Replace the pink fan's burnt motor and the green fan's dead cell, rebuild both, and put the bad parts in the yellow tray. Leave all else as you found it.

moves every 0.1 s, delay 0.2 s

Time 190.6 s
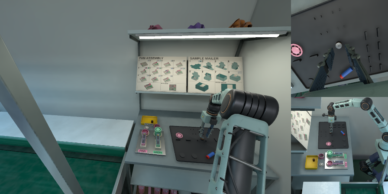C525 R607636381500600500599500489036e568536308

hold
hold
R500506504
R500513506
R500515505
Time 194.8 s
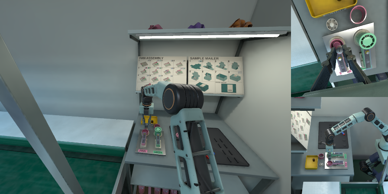C525 R501629396500600500599500489020e525533316

hold
hold
hold
hold
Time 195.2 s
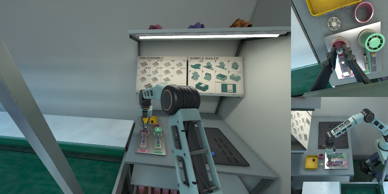C525 R500633396500600500599500489020e525535317

R500503500
R500507500
R500508499
R500506499
R500504500
R500504500
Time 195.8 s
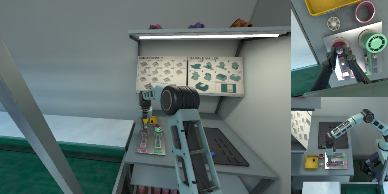C525 R500636396500600500599500489020e525535318

R500503500
hold
hold
R500505500
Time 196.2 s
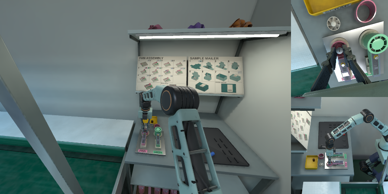C525 R500637396500600500599500489020e525535318

R500509500
R500513500
R500516500
R500516499
hold
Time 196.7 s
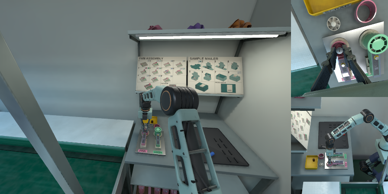C525 R499638397500600501599500489020e524536319

hold
R500509499
R500504499
R500501499
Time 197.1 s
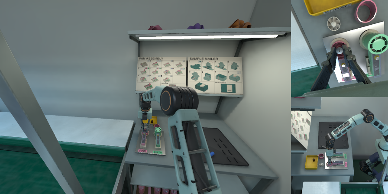C524 R499638397500600501599500489020e524536319

R500498499
hold
hold
hold
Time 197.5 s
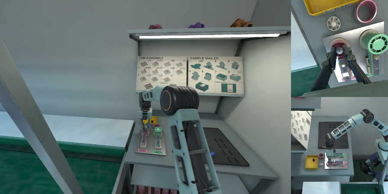C525 R500637396500600500599500489020e524535318

R500498499499500500516
hold
hold
hold
hold
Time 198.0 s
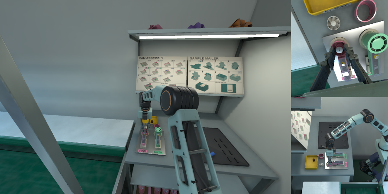C525 R500637396500600500599500489035e524536318

hold
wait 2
R502489514
R504481529
R505491537
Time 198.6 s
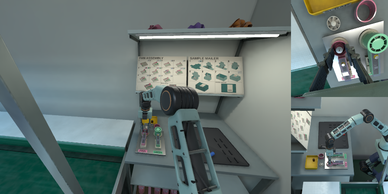C525 R500637397500600499599500489036e524536318

R505506538500500500518
R504518529
R502523517
R500520507
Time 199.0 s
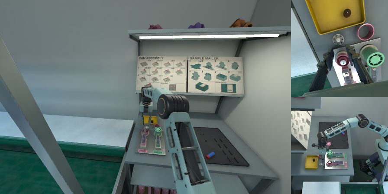C525 R502634412500600499599500489043e523546327

R500513502
hold
hold
hold
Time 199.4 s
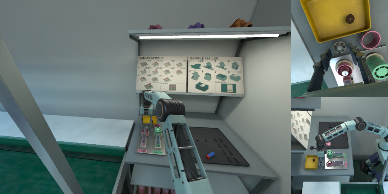C525 R502642415500600499599500489054e523553332

R500500500
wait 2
R500506500
R500511501
R500511501
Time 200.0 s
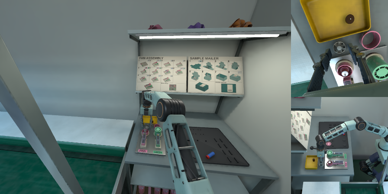C525 R502642415500600500599500489054e523553332

R500507500
hold
hold
hold
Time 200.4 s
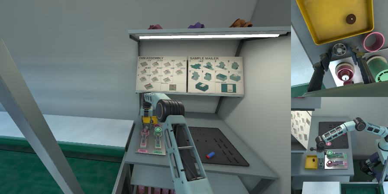C525 R502646415500600500599500489054e523554333

R500500500500500500475
hold
hold
hold
hold
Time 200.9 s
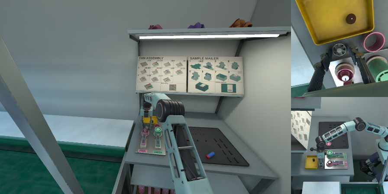C525 R502646415500600500599500489047e523554333

hold
hold
hold
R500478500
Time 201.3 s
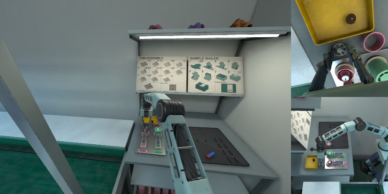C525 R502646415500600500599500489040e523554333

R500456496
R497453482
R495468468
R495485462
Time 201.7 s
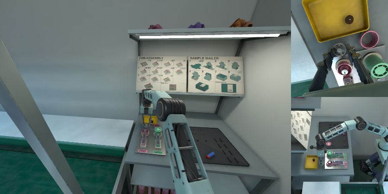C525 R502636414500600500599500489039e523551330

R496499464
R497508475
R498509487e503495495
R499507496e503500501
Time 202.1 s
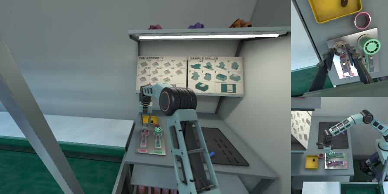C525 R500629400500600501599500489039e524536318

Re502500501
R500500500
hold
hold
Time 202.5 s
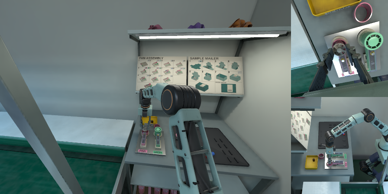C525 R499631396500600500599500489039e525534317

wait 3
R500502500
R500504500
R500506500
R500506500
R500506500
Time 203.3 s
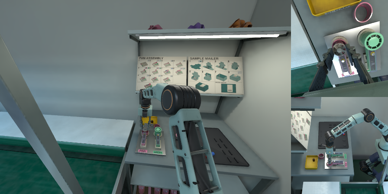C525 R500632396500600500599500489039e525535317

hold
hold
R500506500
R500510500
